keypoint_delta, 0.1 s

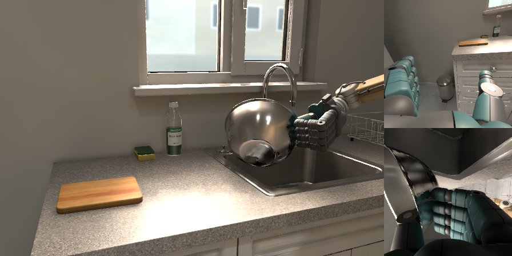R 344 235 934, -76 46 -47, 58 15 -80, 0, tips 0 -38 181, 43 -22 152, 14 -22 152, -14 -22 152, -43 -22 152. L -202 349 299, -51 7 86, 86 11 50, 156, tips 0 97 180, 43 -93 183, 14 -93 183, -14 -93 183, -43 -93 183. Camera 364, 0 21 98, 100 0 0

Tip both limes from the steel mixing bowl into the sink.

R520515502489470496492468487t500519496i500495495m500495495r500495495l500495495 L500500500500500500500500500
